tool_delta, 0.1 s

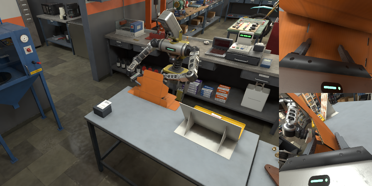R 4 939 1572, 66 20 -73, -75 21 -62, 60. L 153 1065 1499, -35 81 -47, -80 0 60, 89. Base. Camera 1883, -2 56 83, 100 3 0

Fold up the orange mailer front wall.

R510523503505502517499 L496498511501499500501 B500500500
